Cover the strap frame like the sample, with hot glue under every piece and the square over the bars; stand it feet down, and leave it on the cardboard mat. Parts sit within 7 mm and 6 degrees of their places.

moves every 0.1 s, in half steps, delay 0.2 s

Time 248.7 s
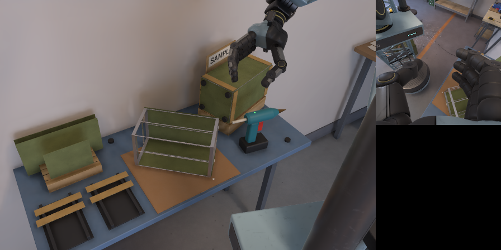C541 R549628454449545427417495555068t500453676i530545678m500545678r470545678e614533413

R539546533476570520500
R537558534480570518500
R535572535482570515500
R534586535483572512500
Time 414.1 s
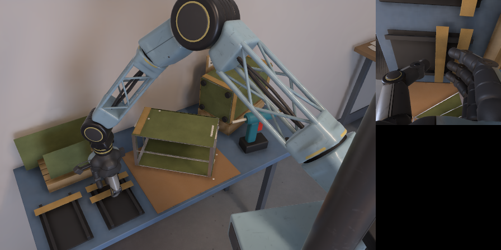C541 R439734436501600500447500585035t500471675i530529678m500529678r470529678e511575420

R500512500t500503500i500499500m500499500r500498500
R500508500t500501500i500499500
Rt500504500i500495500m500496501r500495500
Rt500505500i500495500m500496500r500495500
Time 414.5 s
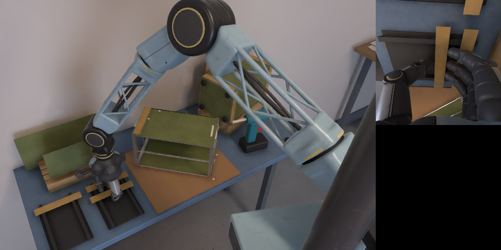C541 R439738436500600500447500585033t500472676i530528678m500528678r470527678e510578421

Ri500495500m500495500r500495500
Rt500505500i500494500m500495500r500495500
Rt500499500m500495500r500495500
Ri500500499m500495500r500500499
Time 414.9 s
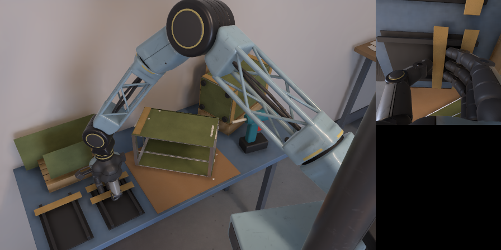C541 R439738436500600500447500585025t500476676i530523678m500524678r470522678e509578421

Rt500503499i500498499m500500499r500499499
Rt500507498i500498499m500500499r500498499
Rt500510497i500495499m500499499r500496499
Rt500510497m500497499r500495499
